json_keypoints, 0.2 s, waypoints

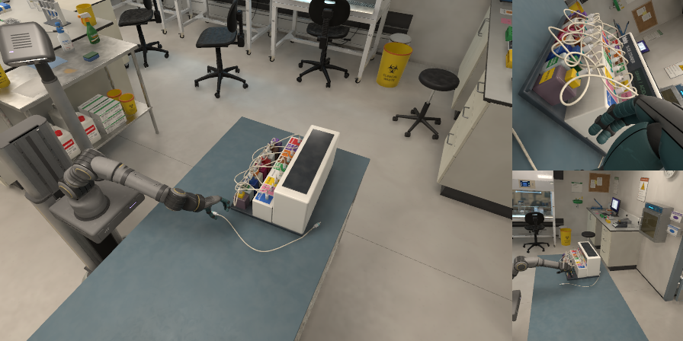R 626 185 996, 34 7 -94, 33 92 19, 40, tips 13 13 104, 20 66 105, 5 66 105. Base. Camera 1097 -364 1977, -34 60 -72, 87 48 -1
{"arm": {"points": [585.6, 176.7, 1108.5, 615.8, 157.8, 990.1, 635.8, 213.0, 1001.5], "thumb": [12.9, 13.2, 104.0], "index": [19.7, 65.7, 105.2], "middle": [5.5, 65.7, 105.0]}, "base": [0.0, 0.0, 0.000]}

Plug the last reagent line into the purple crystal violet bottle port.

{"arm": {"points": [539.7, 220.1, 1075.0, 568.0, 196.0, 957.1, 570.4, 255.8, 960.6], "thumb": [13.1, 13.3, 104.0], "index": [20.5, 65.6, 105.0], "middle": [5.5, 65.9, 104.9]}, "base": [0.1, -0.2, 0.000]}
